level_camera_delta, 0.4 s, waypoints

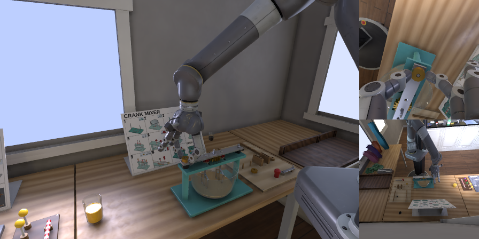R 24 342 605, -4 100 4, -71 -5 70, 26, tips 0 -27 176, 30 102 174, 0 22 178, -30 105 172. Base. Camera 1342, 0 32 95, 100 -1 0

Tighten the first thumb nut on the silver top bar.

R516473508500500500514t500493500i500514491m500508500r500512491 B500500500
